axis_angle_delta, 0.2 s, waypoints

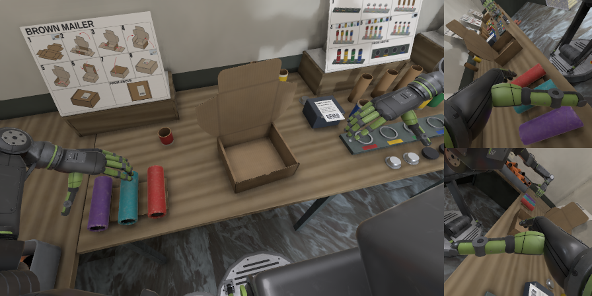R 373 -320 206, -3 20 -98, -9 98 20, 96, tips 106 -16 70, 22 113 121, 4 117 123, -13 115 119, -30 108 100. L 424 456 151, 0 -3 -100, -2 100 -3, 96, tips 107 16 70, 22 -114 121, 4 -116 124, -13 -115 119, -30 -109 99. Base. Camera 82 173 686, 58 -10 -81, -21 -98 -3

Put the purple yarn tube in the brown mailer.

right position: 0.0 0.0 0.0; thumb: 0.0 0.0 0.0; index: 0.0 0.1 -0.1; middle: 0.0 0.0 0.0; little: 0.0 0.2 -0.1
left position: -0.3 5.2 -0.1; rotation: 0.84 0.06 -0.54 1.9; thumb: 0.0 0.0 0.0; index: 0.0 0.0 0.0; middle: 0.0 0.1 0.0; ring: 0.0 0.1 0.0; little: 0.0 0.0 0.0
base: 0.0 0.0 0.0
